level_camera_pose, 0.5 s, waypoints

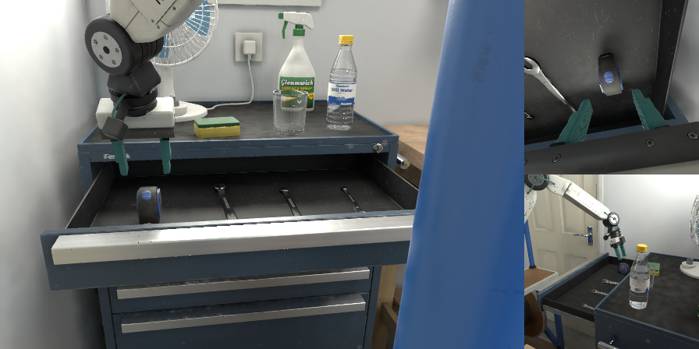R -197 233 662, -5 94 34, -99 0 -16, 60. Camera 346, 1 35 94, 100 -2 0
R451558415495594534401500484060

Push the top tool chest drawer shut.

R471557376
